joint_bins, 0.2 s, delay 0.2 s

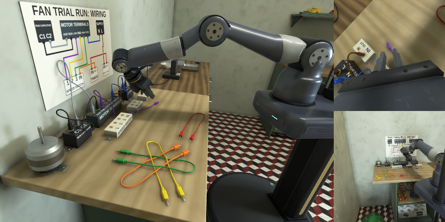R joints 7 85 21 -29 102 -46, 622 -171 61, -49 -42 -76, -65 76 0, 22. Torso joints 542. Base. Camera 649 649 388, -12 -89 -44, -99 10 6

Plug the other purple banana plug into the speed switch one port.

129 125 138 127 121 129 51 128 128 128 128
